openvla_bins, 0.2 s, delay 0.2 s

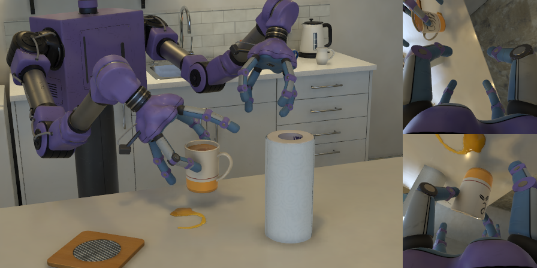R -2 48 1476, 73 66 19, 26 -52 81, 75, tips 0 -46 178, 115 0 177, 0 49 178, -116 0 177. L 170 -82 1685, -18 96 -23, -57 9 82, 113, tips 0 66 179, 66 0 179, 0 -66 179, -66 0 179. Camera 1633, -2 -96 -29

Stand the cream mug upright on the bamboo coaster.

106 136 105 130 143 133 78 128 128 128 128 128 128 128 128 128 128 128 128 128 128 128 128 128 128 147 128 128 128 128 128 128 128 128 128 128 128 128
